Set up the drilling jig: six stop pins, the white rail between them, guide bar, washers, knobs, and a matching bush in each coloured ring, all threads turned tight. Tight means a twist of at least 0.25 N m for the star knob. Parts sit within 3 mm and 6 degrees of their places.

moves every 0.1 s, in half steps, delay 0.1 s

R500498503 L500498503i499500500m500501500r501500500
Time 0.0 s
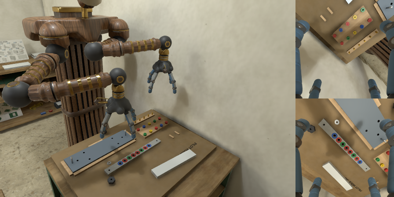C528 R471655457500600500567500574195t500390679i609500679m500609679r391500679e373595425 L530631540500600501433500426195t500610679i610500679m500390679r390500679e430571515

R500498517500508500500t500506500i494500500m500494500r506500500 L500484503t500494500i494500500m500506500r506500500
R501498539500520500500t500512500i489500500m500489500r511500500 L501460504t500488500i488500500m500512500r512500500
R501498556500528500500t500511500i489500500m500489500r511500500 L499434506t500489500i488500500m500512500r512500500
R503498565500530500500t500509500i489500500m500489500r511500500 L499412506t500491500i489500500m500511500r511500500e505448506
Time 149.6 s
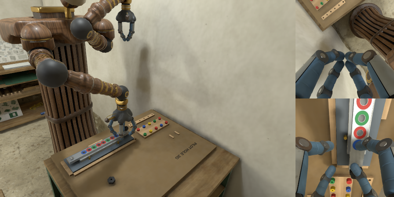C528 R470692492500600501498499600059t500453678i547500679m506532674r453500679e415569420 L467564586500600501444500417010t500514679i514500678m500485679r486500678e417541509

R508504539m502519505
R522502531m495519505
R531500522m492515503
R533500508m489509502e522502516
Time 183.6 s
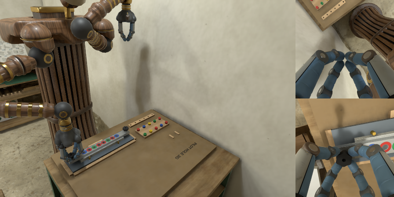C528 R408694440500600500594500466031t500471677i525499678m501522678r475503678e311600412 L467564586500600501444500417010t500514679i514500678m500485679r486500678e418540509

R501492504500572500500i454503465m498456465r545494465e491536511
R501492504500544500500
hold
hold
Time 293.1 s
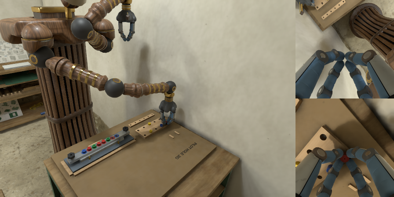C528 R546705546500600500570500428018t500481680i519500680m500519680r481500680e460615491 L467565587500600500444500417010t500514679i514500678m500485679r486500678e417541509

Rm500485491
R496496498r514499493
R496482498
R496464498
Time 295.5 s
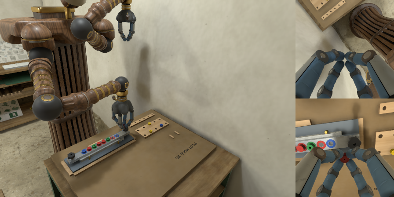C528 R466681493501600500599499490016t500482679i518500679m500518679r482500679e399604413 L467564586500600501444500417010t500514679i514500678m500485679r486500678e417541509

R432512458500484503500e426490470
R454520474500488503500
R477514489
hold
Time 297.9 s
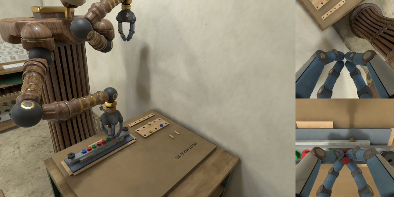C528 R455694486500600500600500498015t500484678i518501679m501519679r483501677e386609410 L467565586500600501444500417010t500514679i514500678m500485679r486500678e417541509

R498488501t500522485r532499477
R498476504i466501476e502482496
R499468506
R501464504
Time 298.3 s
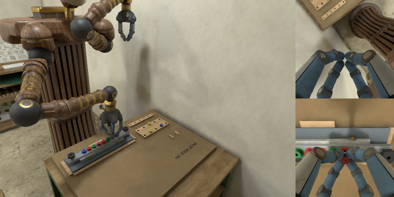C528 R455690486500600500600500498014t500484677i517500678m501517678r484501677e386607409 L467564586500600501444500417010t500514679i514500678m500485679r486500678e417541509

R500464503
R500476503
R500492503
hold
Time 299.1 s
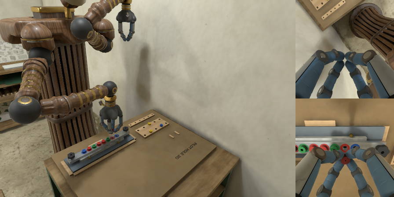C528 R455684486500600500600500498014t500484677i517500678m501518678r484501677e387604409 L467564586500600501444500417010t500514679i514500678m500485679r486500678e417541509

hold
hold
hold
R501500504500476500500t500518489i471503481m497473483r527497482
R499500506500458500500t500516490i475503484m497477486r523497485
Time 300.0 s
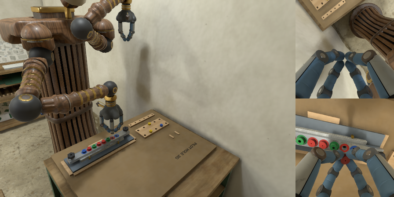C528 R455684486500600500598500519015t500484678i517501678m500518678r483500678e388601408 L467564586500600501444500417010t500514679i514500678m500485679r486500678e417541509

R498500504t500510494i484502491m499486492r515498491
R497504502m499486493r515498492
R497512500i485502492
R500520500t500510495m499487493
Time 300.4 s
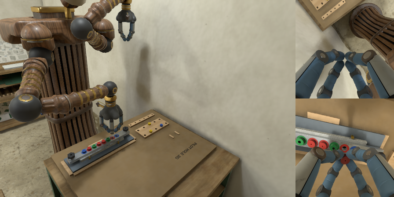C528 R455685486500600500598500519015t500483678i517501679m500518679r483500678e388602408 L467564586500600501444500417010t500514679i514500678m500485679r486500678e417541509

R500524503
R500526503
R500526503i486501493m500487493r515499492
R500520503
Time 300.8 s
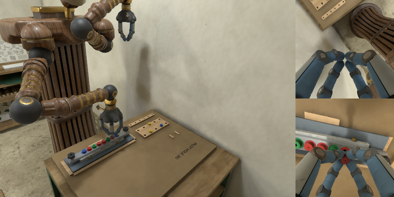C528 R455690486500600500598500519016t500483678i517502679m499519679r482499678e387605409 L467564586500600501444500417010t500514679i514500678m500485679r486500678e417541509

R498512504
R500510503
R498510501
hold
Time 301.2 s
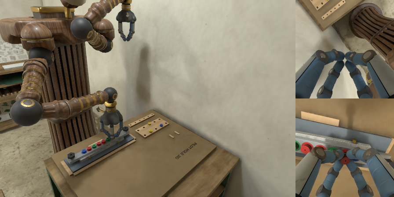C528 R455694486500600500598500519015t500484678i518502679m500519679r483500678e387607409 L467564586500600501444500417010t500514679i514500678m500485679r486500678e417541509

R498508501t500508495i486499492m500485492
hold
hold
R498486501e504486499
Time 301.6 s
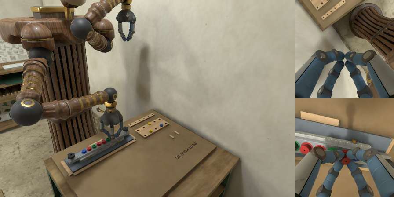C528 R455694486500600500598500519015t500484677i518502679m500519679r483501678e387607409 L467564586500600501444500417010t500514679i514500678m500485679r486500678e417541509

R498464501
R500454503
R498454504
R498472504m500487493r515499492
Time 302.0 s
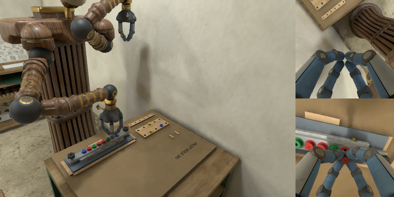C528 R455687486500600500598500519016t500483677i518501679m500519679r483500678e387602408 L467564586500600501444500417010t500514679i514500678m500485679r486500678e417541509

R500490503
hold
Ri486501493
R500500503502500499500
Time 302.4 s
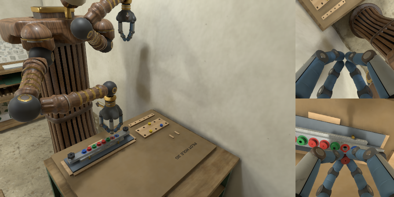C528 R455684486500600500598500519016t500483677i518501679m500519679r483500678e387601408 L467564586500600501444500417010t500514679i514500678m500485679r486500678e417541509

R498506501510500493500
R497512500518500487500
R496518501513500488500
R497524502
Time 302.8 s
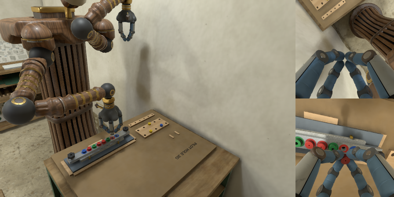C528 R455686486505600507598494519016t500483677i518501679m500519679r483500678e379605407 L467564586500600501444500417010t500514679i514500678m500485679r486500678e417541509

R501528502e497512502
R502528503e501508502
R501520504
R498512504
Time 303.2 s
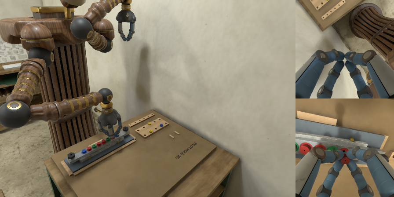C528 R455692486507599510598491519016t500483677i518501679m500519679r483500678e376609407 L467564586500600501444500417010t500514679i514500678m500485679r486500678e418541509

R498508501
R498508501
hold
hold
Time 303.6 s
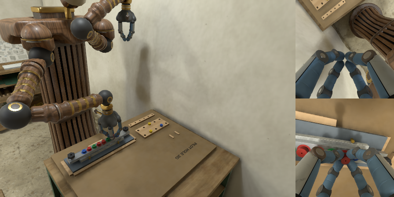C528 R455694486508599510598491519015t500484677i518501679m501519679r483500678e376610407 L467564586500600501444500417010t500514679i514500678m500485679r486500678e417541509

hold
Rt499508496m499487493r515499491
hold
R500500503t499514492i477501486m499478487r524499485
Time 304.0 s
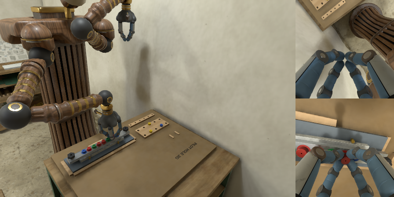C528 R455695486508599510598491519016t500483678i518501679m501519679r483500678e376610407 L467564586500600501444500417010t500514679i514500678m500485679r486500678e418541509

R500492503t499522486i467501477m499468478r533499476
R500486503i466501476m499467478r534499475
R500482503
R500480503
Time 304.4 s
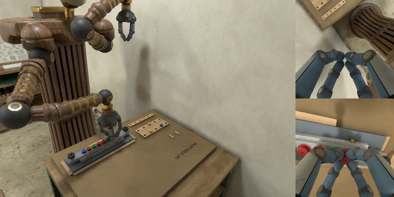C528 R455693486508599510598491519014t500484677i517501678m501518678r484500677e376610407 L467564586500600501444500417010t500514679i514500678m500485679r486500678e417541509

R500476503
R500470503
R500464503
R500470503
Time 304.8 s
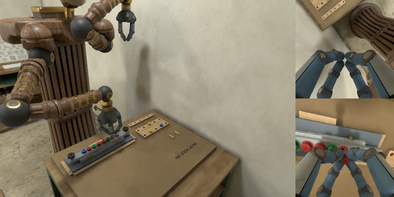C528 R455687486508599509598491519014t500484677i517501678m501518678r484500677e376607407 L467564586500600501444500417010t500514679i514500678m500485679r486500678e417541509

R500484503
hold
hold
R500500503500538500500t499520488i469501480m499471481r531499478e494514502
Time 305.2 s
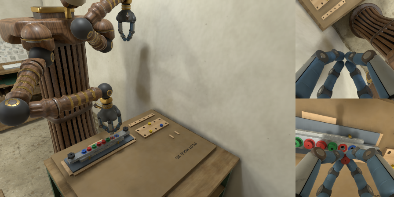C528 R455684486508599509598491519014t500484677i517501678m501518678r484500677e376605406 L467564586500600501444500417010t500514679i514500678m500485679r486500678e417541509

R500500503500576500500t499516490i474501484m499475485r527499482
R498498504500564500500t499514491i477501486m499479487r524499484
R498498504500528500500t499512493i479501488m499481490r521499487
Rt499511494i481501490m499483491r520499488
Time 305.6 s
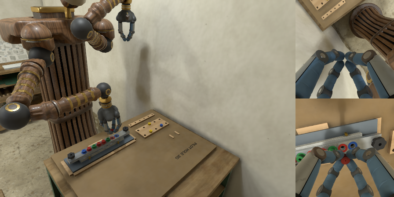C528 R454684486511599506597491478015t500484678i517501679m501518679r484500677e375611407 L467564586500600501444500417010t500514679i514500678m500485679r486500678e417541509

Rt499510494i483501490m499484491r519499488
Rt499509495i483501491m499485492r517499490
R501502502i484501491m498486492
R498508501m498486493r516499490
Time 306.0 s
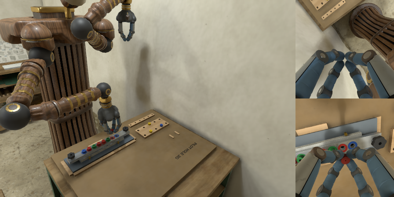C528 R455685486511599506597491478015t500484678i518501679m501519679r483500677e375611407 L467564586500600501444500417010t500514679i514500678m500485679r486500678e417541509

R498516501i485501491m499487493
R498524501
R500528503e500510503
R501526504
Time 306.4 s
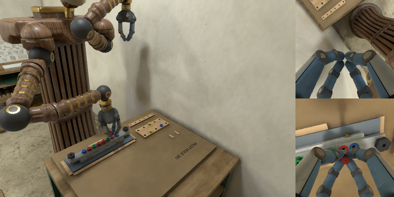C528 R455690485511599506597491478015t500484678i518501679m500519679r483500677e374614408 L467564586500600501444500417010t500514679i514500678m500485679r486500678e417541509

R498522504
R498516504
R500510503
R500508503t499508495i486501492r515499491
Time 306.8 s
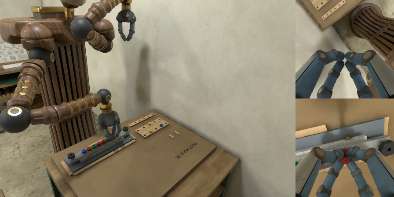C528 R454694486511599506597491478015t500484678i518501679m500519679r483500677e374615408 L467564586500600501444500417010t500514679i514500678m500485679r486500678e417541509

R500508500
hold
hold
Rt499508496i486502493m498488494r514498492
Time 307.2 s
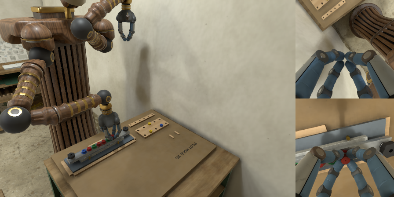C528 R455695486511599506597491478015t500483677i518501679m501519679r484501677e374616409 L467564586500600501444500417010t500514679i514500678m500485679r486500678e417541509

Rt500504498i493501497m499494497r507499496
Rt500499500i500499500m501500500r499500500
Ri501500500m500501500
Rt500499500i501500500m500502500r498500500
R500498503t500498500i502501500m499502500r498500500
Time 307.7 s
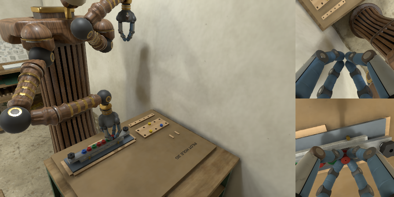C528 R455695485511599506597491478018t500482678i520500679m502520679r482501677e374616409 L467564586500600501444500417010t500514679i514500678m500485679r486500678e417541509

Rt500497500i503501499m499503500r496500500
Rt500490500i509500499m499509499r489499500
Ri509499499r488499501
Rt500493501r488498502
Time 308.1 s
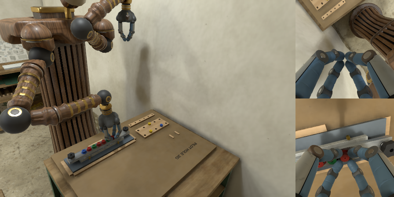C528 R455695485511599506597491478026t500477678i523501678m501523679r478501677e374616409 L467564586500600501444500417010t500514679i514500678m500485679r486500678e417541509

Rt500497501i503500501r493499502
Rt500498501i501500501r499500501
Rt500498501
R498490504t500497501r502500500
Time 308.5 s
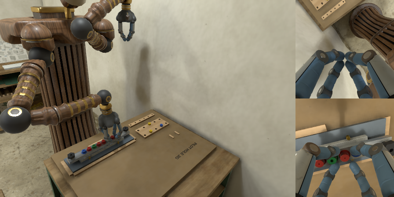C528 R455695485511599506597491478039t500471679i530500679m500530678r468500679e374616409 L467564586500600501444500417010t500514679i514500678m500485679r486500678e417541509

R498472504t500499500
R508460507500502500500
R521458515498506501500
R542468531498510501500e567488513
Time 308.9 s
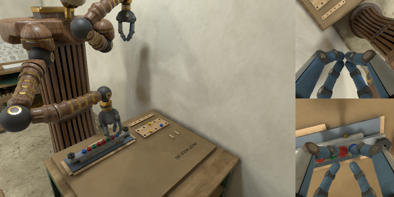C528 R456688487510599506597491476041t500469679i530500679m500530678r470500679e377614409 L467564586500600501444500417010t500514679i514500678m500485679r486500678e418541509

R573480549498512504500e602496527
R588490560498516504500e614510541
R592498562498516501500e610510549
R589500561498516501500e603506553
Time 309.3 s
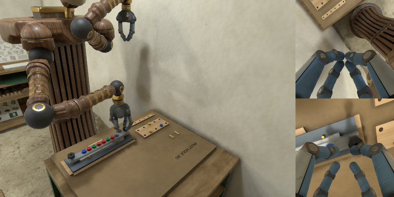C528 R472685497508600504594493467041t500469679i530500679m500530678r470500679e395614414 L467565586500600501444500417010t500514679i514500678m500485679r486500678e418541509

R588498560498516501500e601504560
R588498560498516501500e593506563
R589498561498516501500e588504567
R591500560498516501500e585500572
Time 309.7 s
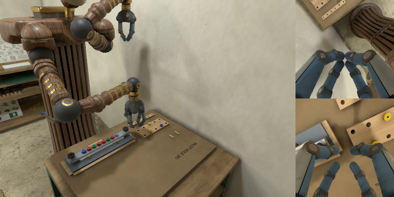C528 R492685510506600502589496455041t500469679i530500679m500530678r470500679e419614427 L467564586500600501444501417010t500514679i514500678m500485679r486500678e417541509

R592500559498518501500e579496574
R591500560500518500500e574496577
R591498560500516500500e571490580
R590500558500516500500
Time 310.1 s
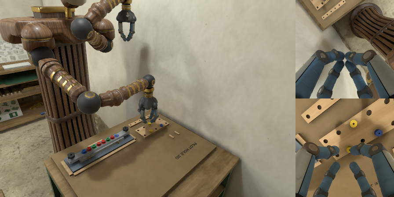C528 R513685523503600501583498444041t500469679i530500679m500530678r470500679e437613445 L467565586500600501444500417010t500514679i514500678m500485679r486500678e417541509

R591502557500516500500
R582522551500516500500
R566550543498516501500e537512584
R542564527499514498500e523518562
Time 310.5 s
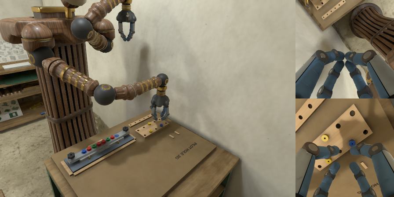C528 R532689535500600500575501434041t500469679i530500679m500530678r470500679e451613465 L467565587500600501444500417010t500514679i514500678m500485679r486500678e417541509

R519562509499510498500
R503542498500506497500
R498516497
hold
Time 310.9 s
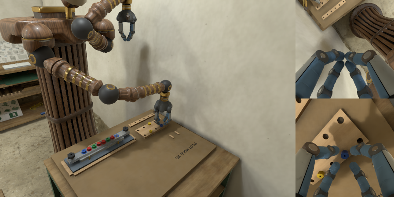C528 R536700538499600500570501429041t500469679i530500679m500530678r470500679e454617476 L468565587500600500444500417010t500514679i514500678m500485679r486500678e417541509

hold
hold
hold
R497500500
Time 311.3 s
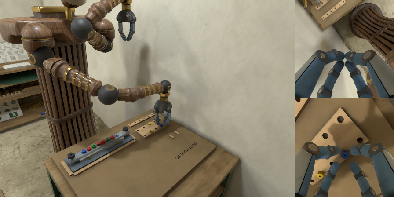C528 R536700537500600500570500429041t500469679i530500679m500530678r470500679e454617475 L467565587500600500444500417010t500514679i514500678m500485679r486500678e417541509

R498500497
hold
hold
Ri499500500
R497506500t500505500i495500500m500496500r505500500
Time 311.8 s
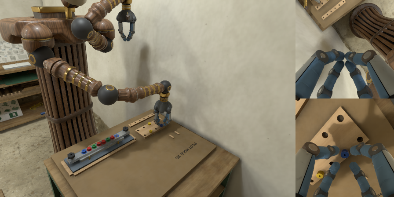C528 R536700537500600500570500429041t500469679i530500679m500530678r470500679e454617474 L467565587500600501444500417010t500514679i514500678m500485679r486500678e417541509

R499516498
R499518498t500505500i494500500m500496500r505500500
R497516500t500505500i494500500m500496500r505500500
R497512500t500505500i494500500m500496500r505500500
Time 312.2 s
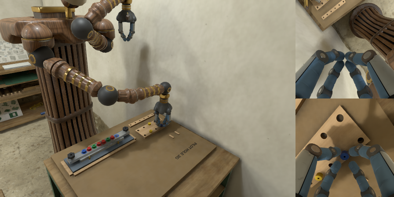C528 R536703537500600500570500429033t500474679i526500679m500526678r474500679e453619475 L467565587500600500444500417010t500514679i514500678m500485679r486500678e417541509

R497508500t500505500i494500499m500496500r505500500
Rt500505500i494500499m500495500r505500500
Rt500505500i494500500r505500500
Rt500500499i500499500m500495500r506500500
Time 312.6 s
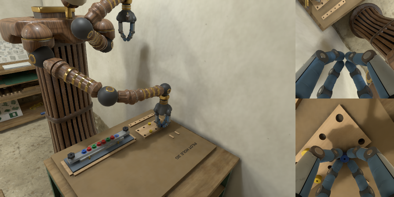C528 R536705537500600500570500429022t500480679i520500679m500522679r479500679e453620475 L467564587500600500444500417010t500514679i514500678m500485679r486500678e417541509

R498502501t500499499m500495500r501500499
Rt500503499i496500499m500499500r503500499
Rt500508498i489500496m499495497r508500496
Rt500511495i484501492m500490493r514500493
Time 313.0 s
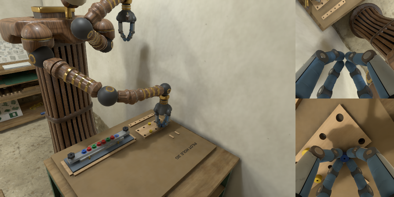C528 R536705536500600500570500429019t500480679i520500680m501519680r480500680e453620475 L467565587500600501444500417010t500514679i514500678m500485679r486500678e417541509

R497500500t500512493i482500490m500486491r517500490
R496486498t500511494
R497468500e506482495
R498452501500496500500m501487493r516500492e507472492
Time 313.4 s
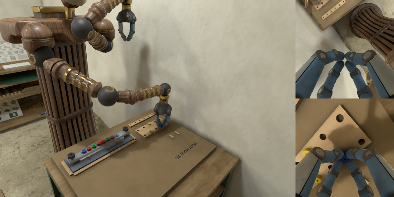C528 R536704537500600500570500429016t500483679i518501679m499518678r482500679e453620475 L467565587500600500444500417010t500514679i514500678m500485679r486500678e417541509

R494440499500490500500i483497491m502487493e506470488
R481426491500484500500e500468473
R466422480498480501500e490466455
R444436467500478500500e476478436
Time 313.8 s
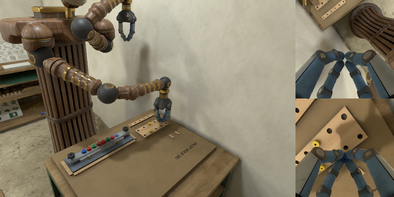C528 R534691536500600500575500434016t500482679i517502679m499518678r482499679e453613470 L467565587500600500444500417010t500514679i514500678m500485679r486500678e417541509

R424460457500478500500e461492422
R413478449500478503500i484496491m504487493r516502491e451502419
R411490449500478503500e446506423
R411498449500478503500e441508426
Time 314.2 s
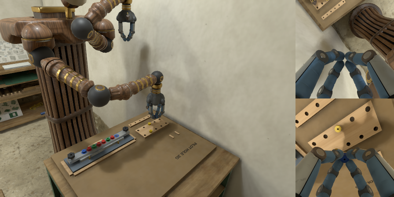C528 R517681525501600500587499450016t500482679i517501679m499518678r482500679e442610449 L467565586500600500444500417010t500514679i514500678m500485679r486500678e417541509

R411500449500478503500e439506430
R411500449500478503500e436506433
R412500450500478503500e433506435
R412500450500478503500e431504439
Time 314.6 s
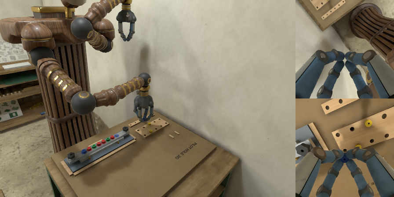C528 R500681515502600500593498463016t500482679i517501679m501518678r482500679e431611437 L467565586500600500444500417010t500514679i514500678m500485679r486500678e417541509

R412500450500478503500e426500440
R411500449500478503500e424494444
R412500450500478503500e421494446
R413502452500478503500e419492450
